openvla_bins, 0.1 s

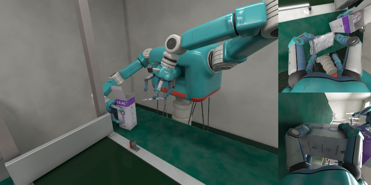R -73 109 756, 83 32 -45, -31 -39 -87, 91, tips 0 -52 124, 52 0 124, 0 52 123, -53 0 123. L 72 0 627, -34 85 41, -93 -37 1, 72, tips 0 43 123, 43 0 124, 0 -43 124, -42 0 123. Base. Camera 435, -7 -94 -35

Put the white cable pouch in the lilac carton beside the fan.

128 128 128 128 128 128 154 128 128 128 128 128 128 128 128 128 128 128 128 128 117 123 118 142 132 116 128 128 128 128 128 128 128 128 128 128 128 128 128 128 128
